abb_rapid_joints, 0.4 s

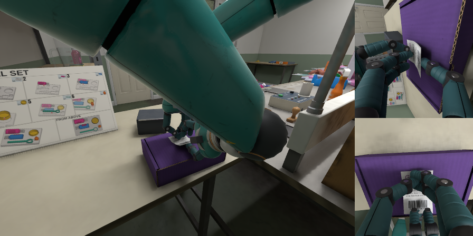R joints 94 37 -108 63 -73 57 -56, 580 -169 74, 7 -1 -100, 11 -99 1, 0, tips 0 1 142, 12 2 145, -12 3 144. L joints 103 -15 -119 57 -130 69 -58, 517 -183 91, 84 5 -54, -55 3 -84, 17, tips 0 19 145, 12 -15 146, -12 -15 147. Torso joints 485. Base. Head -20 25. Camera 194 -32 324, 85 -31 -42, -34 -94 0
T_ROB_R: MoveAbsJ [94.4,37.0,-108.4,63.0,-72.7,57.3,-55.9], vmax, fine, tool0;
T_ROB_R: g_MoveTo 0.0;
T_ROB_R: Set_thumb [0.0,1.2,142.3];
T_ROB_R: Set_index [11.5,1.6,144.6];
T_ROB_R: Set_middle [-11.5,2.9,143.8];
T_ROB_L: MoveAbsJ [102.9,-15.4,-118.6,57.5,-130.0,68.8,-58.5], vmax, fine, tool0;
T_ROB_L: g_MoveTo 17.2;
T_ROB_L: Set_thumb [0.0,19.4,145.3];
T_ROB_L: Set_index [11.5,-14.7,146.5];
T_ROB_L: Set_middle [-11.5,-15.0,147.1];
Set_torso [485.0];
Set_base [0.0,0.0,0.0];
Set_head [-20.0,25.0];

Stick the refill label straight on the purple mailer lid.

T_ROB_R: MoveAbsJ [94.2,36.9,-108.6,63.1,-72.8,56.8,-55.6], vmax, fine, tool0;
T_ROB_R: Set_thumb [0.0,20.0,129.6];
T_ROB_R: Set_index [11.5,-15.4,135.4];
T_ROB_R: Set_middle [-11.5,-12.1,136.4];
T_ROB_L: MoveAbsJ [103.6,-15.4,-118.4,59.2,-130.0,70.0,-57.3], vmax, fine, tool0;
T_ROB_L: g_MoveTo 15.7;
T_ROB_L: Set_thumb [0.0,18.2,145.3];
T_ROB_L: Set_index [11.5,-15.3,146.3];
T_ROB_L: Set_middle [-11.5,-15.5,147.0];
Set_base [0.1,-0.1,0.0];
